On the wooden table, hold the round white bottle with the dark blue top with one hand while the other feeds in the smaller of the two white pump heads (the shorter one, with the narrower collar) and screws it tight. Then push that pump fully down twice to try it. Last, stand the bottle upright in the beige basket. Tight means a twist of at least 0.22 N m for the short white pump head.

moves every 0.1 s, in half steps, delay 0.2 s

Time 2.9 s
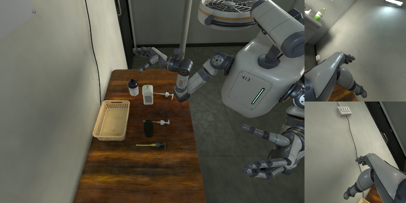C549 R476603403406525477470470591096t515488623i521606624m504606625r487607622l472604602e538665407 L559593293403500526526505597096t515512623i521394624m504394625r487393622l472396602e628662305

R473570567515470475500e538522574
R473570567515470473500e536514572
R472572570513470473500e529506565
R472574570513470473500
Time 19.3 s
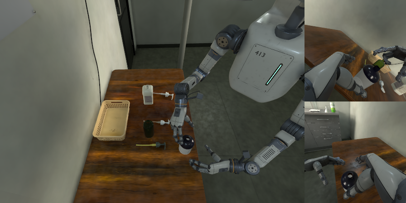C549 R535666340540585465437498422096t515488623i523606624m506606625r489541576l479538578e566645430 L552685322437526573576502565096t515512623i521394624m504394625r487393622l472396602e651647336

Rr501500498l501500498
Rr501500498l501500498
hold
Rl500500498
hold
Rl500500499
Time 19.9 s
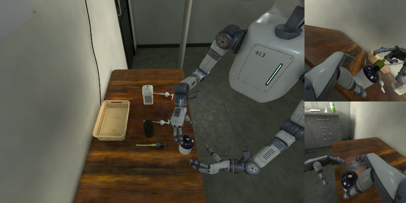C549 R535666340540585465437498422096t515488623i524606624m506606625r490540566l479539560e566645430 L552685322437526573576502565096t515512623i521394624m504394625r487393622l472396602e651647336

Rl500501499
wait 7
R495508512505494512500t500506501i500495501m500497500
R487514529511488523500t500516501i500485501m500488500
R484520541516484535500t500515501i500486501
R481526549518480543500t499512500i500489500m500488500
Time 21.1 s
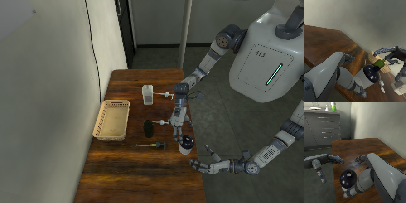C549 R534668343534589470441496419089t516495624i523598626m506601625r490540566l479539560e565644432 L552685322437526573576502565096t515512623i521394624m504394625r487393622l472396602e651647336

R479528551518478547500t499513500i500489500m500488500
R479530553518478547500t500507500i500489500m500488500
R481530553520480545500t500506500i500496500m500494500e510482544
R481530553520480547500i500497500m500495500
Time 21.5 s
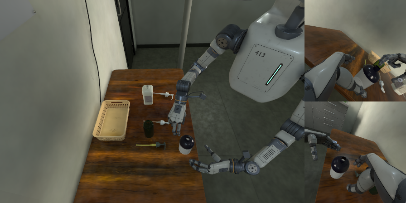C549 R528674355505599486457490410057t515512624i523582626m506585626r490540566l479539560e564640443 L552685322437526573576502565096t515512623i521394624m504394625r487393622l472396602e651647336

R479530553518478547500t500505500i500498500m500498500r500500499l500500499
R479532553518478547500t500501500i500498500m500497500l501500500
R479534553520478547500t501507499i500496499m500496499l500500499
R481534553520480545500t500499500i500500499m500499500l501500500
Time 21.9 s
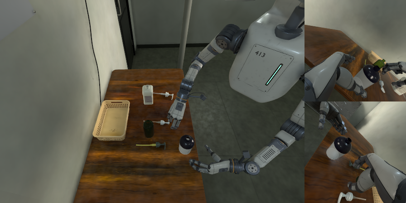C549 R521682369467594500478493403049t515515624i523579626m506580626r490540566l479539560e567635452 L552685322437526573576502565096t515512623i521394624m504394625r487393622l472396602e651647336

R484528545516482537500i500501500
R488522535512486529500r500500501
R491512518507494518500
hold
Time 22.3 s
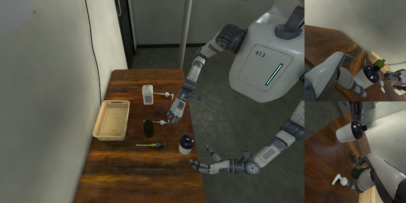C549 R517687378444582505491500400049t515515624i524579625m506579626r490540566l479539559e572631458 L552685322437526573576502565096t515512623i521394624m504394625r487393622l472396602e651647336

hold
R490518503t500501500m500499500 L485506517
R478536505t500506500i500497500m500497500r500501499l500500499 L470512534
R470548506500502500500t500501500i501500500m500499500l499500500 L458518548
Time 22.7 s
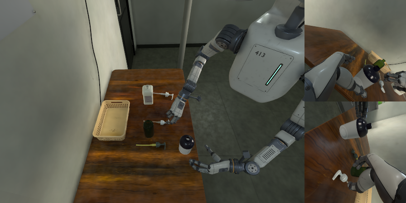C549 R516690378443582506491500400049t515515624i524579625m506579626r490540566l479539559e572631458 L549686325437526573576502565096t515512623i521394624m504394625r487393622l472396602e650648337

R468550506i500499500m500499500 L453520555
R474540505l500500501 L455520550
R480528503r500500501 L462516544
R486520503 L472512534
